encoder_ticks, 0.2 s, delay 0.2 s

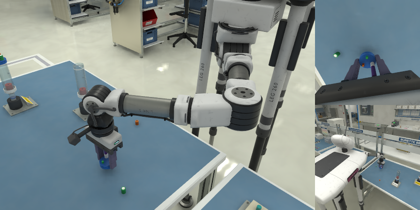R joints -28 91 92 99 89 88 115, 728 -187 47, 0 0 -100, -9 -100 0, 45. Torso joints 647. Base. Camera 1116 260 642, -69 -46 -56, -56 83 1
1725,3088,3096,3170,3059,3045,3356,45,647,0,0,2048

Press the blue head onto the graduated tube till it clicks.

1785,3161,3032,3177,2976,3098,2986,31,647,0,0,2048
